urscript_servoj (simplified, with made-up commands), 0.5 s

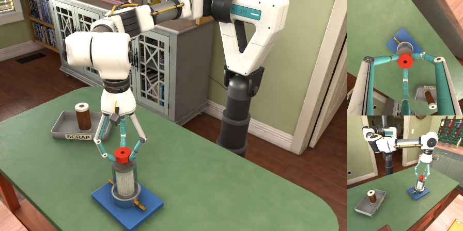R joints 86 8 -73 53 -104 100 -65, 645 36 192, 0 0 -100, 30 -95 0, 39, tips 0 -25 199, 23 13 199, -22 14 200. Torso joints 505. Camera 1010 551 744, -61 -56 -56, -69 73 2
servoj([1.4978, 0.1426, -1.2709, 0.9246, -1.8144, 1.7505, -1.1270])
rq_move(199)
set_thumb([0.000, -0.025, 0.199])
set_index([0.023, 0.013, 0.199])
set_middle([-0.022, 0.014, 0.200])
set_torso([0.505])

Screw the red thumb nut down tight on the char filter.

servoj([1.4795, 0.1378, -1.2292, 0.9222, -1.8505, 1.7724, 0.1146])
rq_move(220)
set_thumb([0.000, -0.016, 0.197])
set_index([0.009, 0.006, 0.195])
set_middle([-0.009, 0.005, 0.196])
